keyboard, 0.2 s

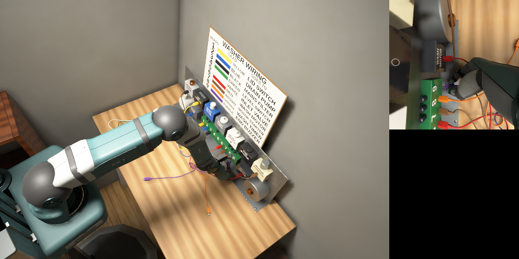R 228 1066 592, 42 48 77, 24 76 -60, 0, tips 14 36 124, 18 56 125, 7 45 62. Base. Camera 1134, 6 80 59, 100 -7 0

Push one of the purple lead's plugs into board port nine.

> w2 e2 j2
